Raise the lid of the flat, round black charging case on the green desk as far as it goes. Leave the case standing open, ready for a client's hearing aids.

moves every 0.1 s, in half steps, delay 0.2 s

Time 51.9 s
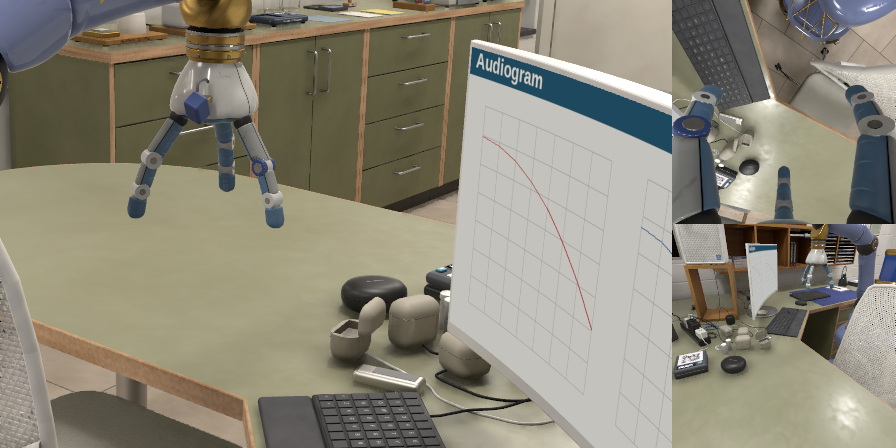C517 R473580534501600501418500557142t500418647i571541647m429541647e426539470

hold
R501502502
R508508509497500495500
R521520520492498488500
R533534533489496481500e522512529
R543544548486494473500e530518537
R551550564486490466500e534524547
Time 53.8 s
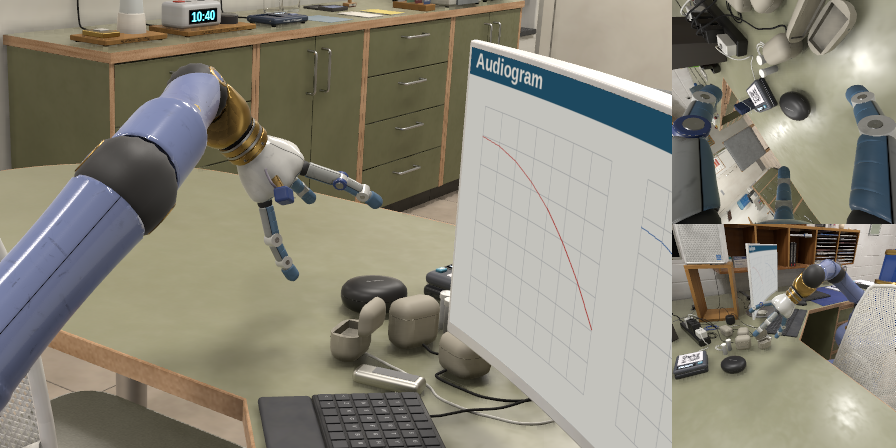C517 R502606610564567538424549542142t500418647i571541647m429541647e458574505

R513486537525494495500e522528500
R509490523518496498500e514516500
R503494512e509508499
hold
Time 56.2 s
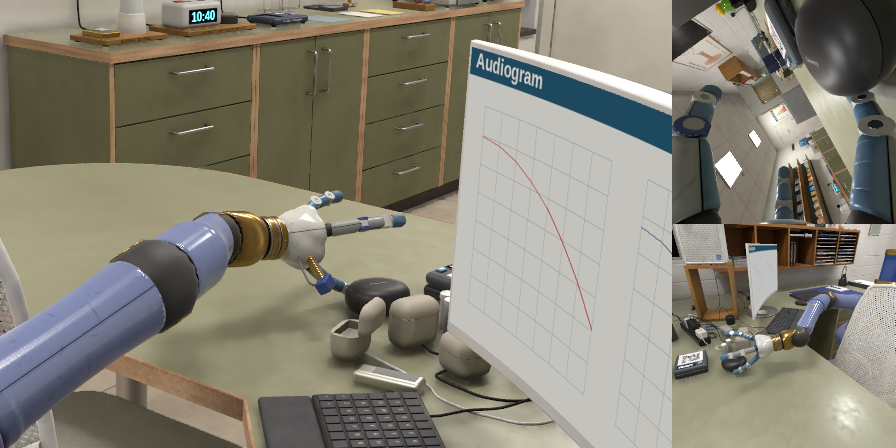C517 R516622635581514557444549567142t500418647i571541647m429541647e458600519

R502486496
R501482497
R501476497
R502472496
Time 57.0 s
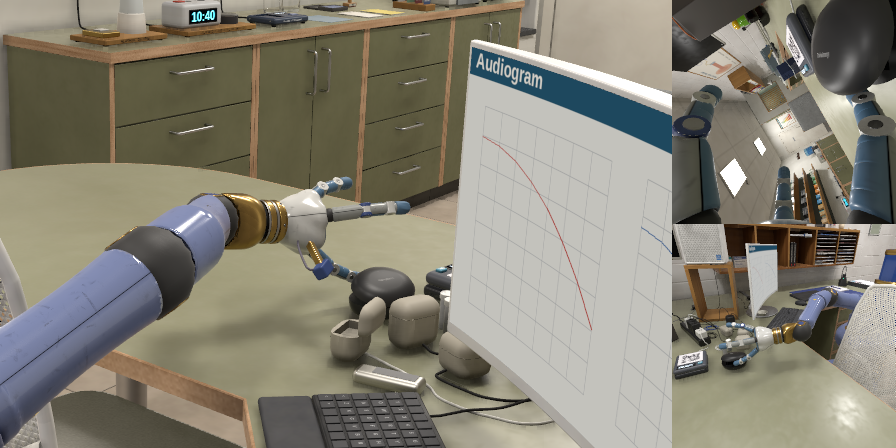C517 R518613632583514554447549569142t500418647i571541647m429541647e458594517

R523464477e520482479
R524468474
R526472470
R526478467
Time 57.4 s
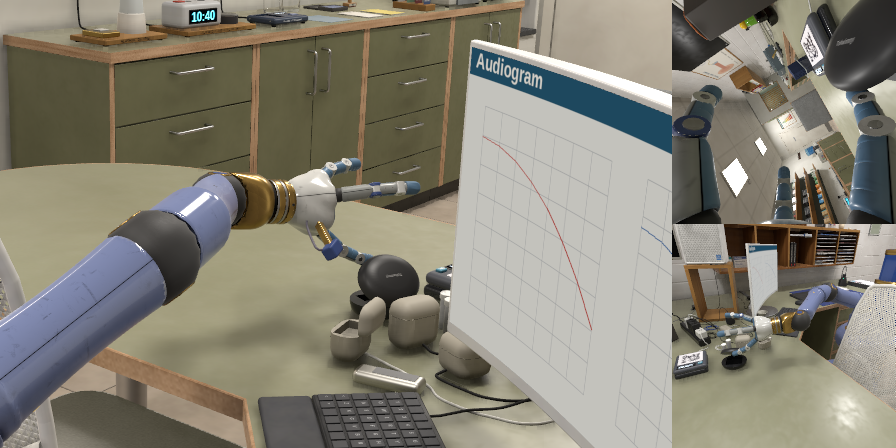C517 R521605628583514554447549569142t500418647i571541647m429541647e461589512

R528486466
R528492466498502501500
R525496466
R522500468500500500500
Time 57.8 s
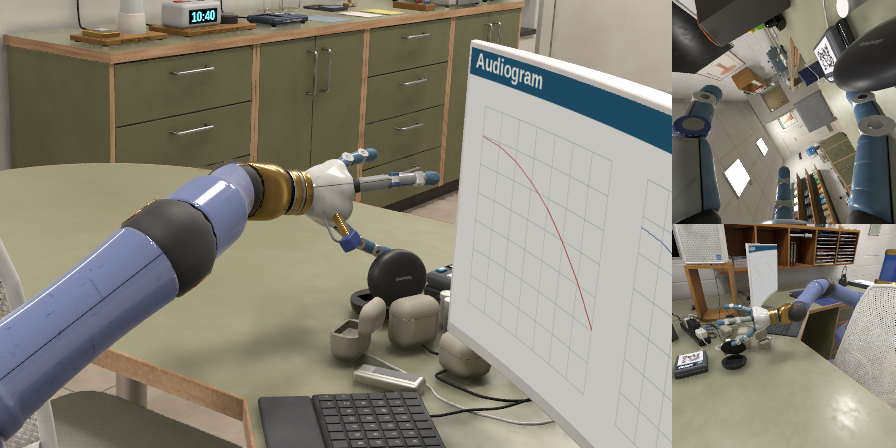C517 R527601621583513554447549569142t500418647i571541647m429541647e465584506

R517504471
R513506477
R508502487e511500488
hold
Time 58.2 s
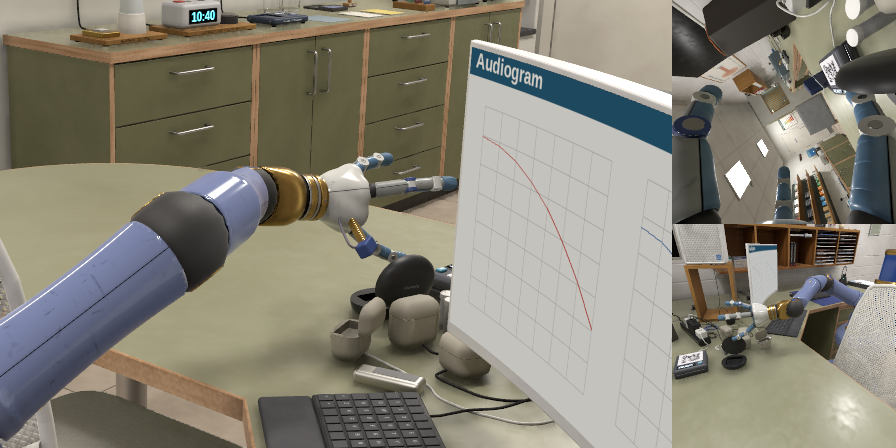C517 R531602614583514554447549569142t500418647i571541647m429541647e469581500

hold
R499500498
hold
hold
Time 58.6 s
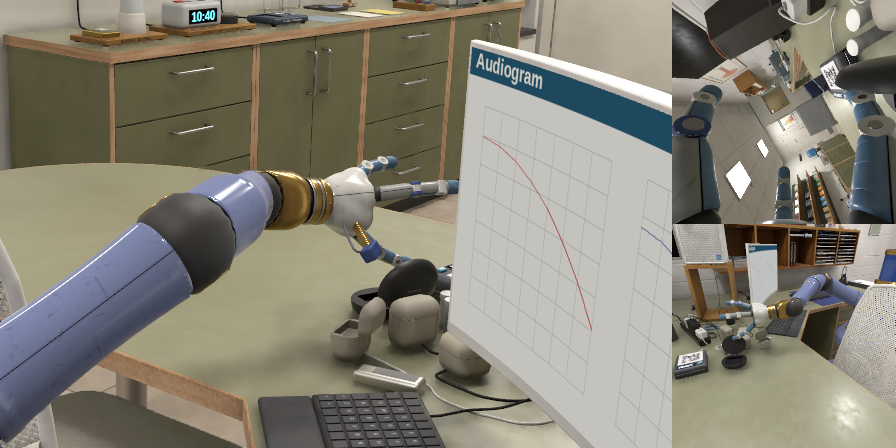C517 R532602613583514553447549569142t500418647i571541647m429541647e469582499

R492490513
R482480520
R467468508
R457456486
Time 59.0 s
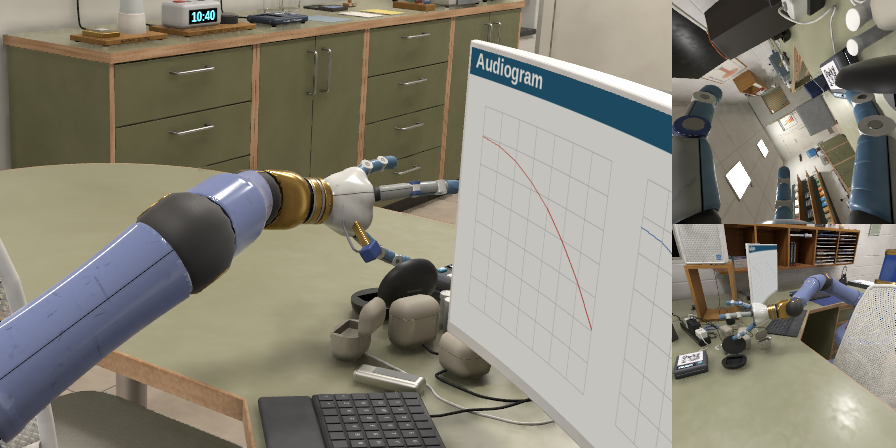C517 R531601615583514553447549569142t500418647i571541647m429541647e468582501

R446452464
R444456451e492444452
R452464451e493452454
R463474460e491462462
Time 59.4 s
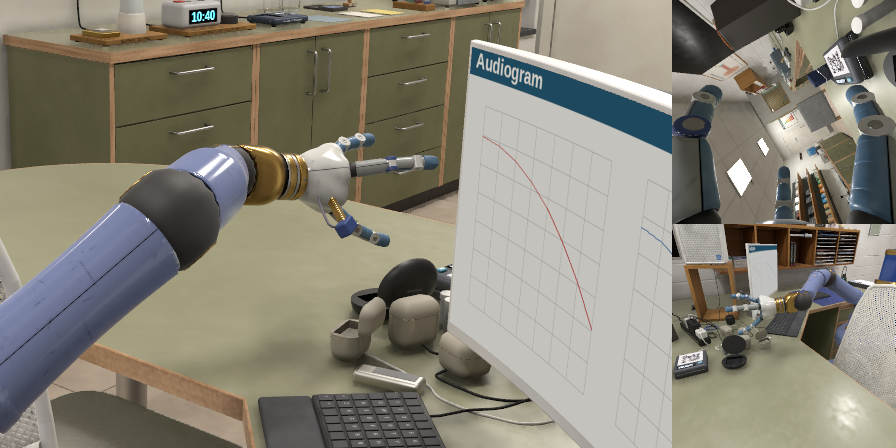C517 R521591611583513554447549569142t500418647i571541647m429541647e465571494

R480486478
R496496491
hold
hold
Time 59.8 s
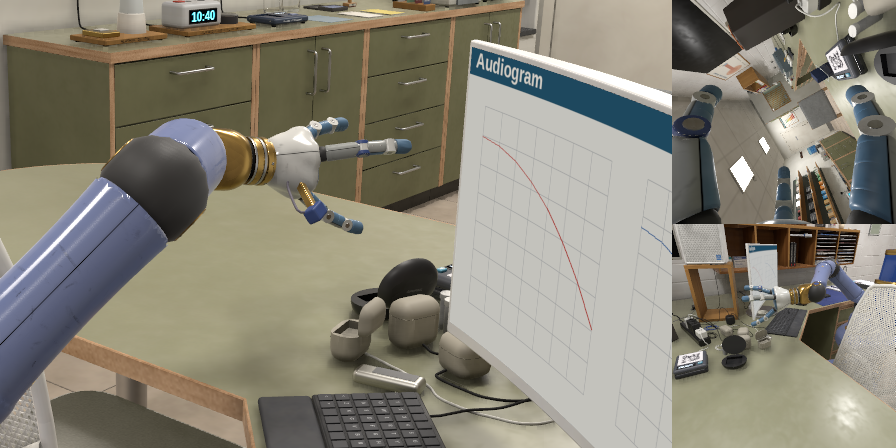C517 R514587604583514554447549569142t500418647i571541647m429541647e464566489

hold
hold
hold
hold
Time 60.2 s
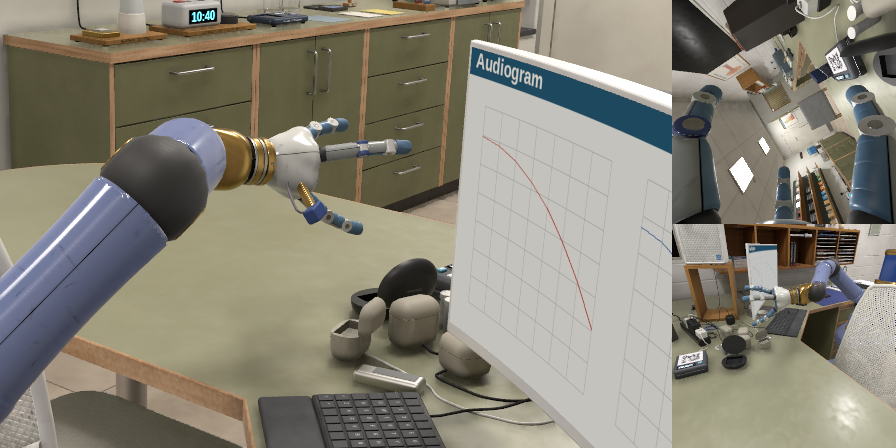C517 R514587604583514554447549569142t500418647i571541647m429541647e464566489

hold
hold
hold
hold
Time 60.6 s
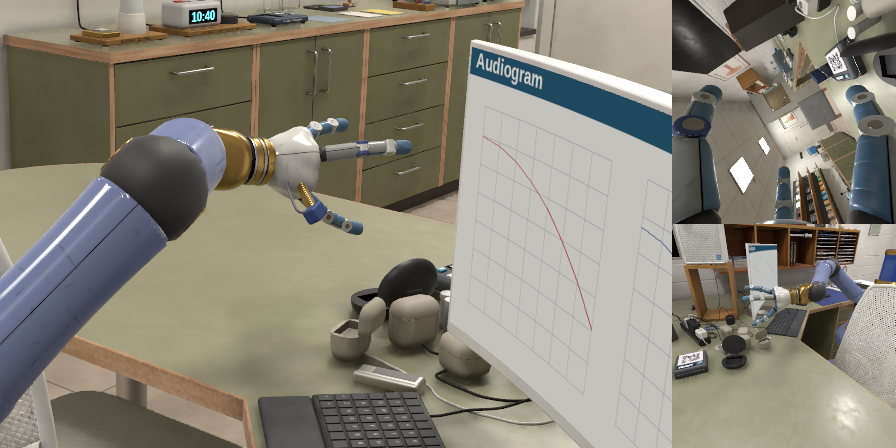C517 R514587604583514554447549569142t500418647i571541647m429541647e464566489

done
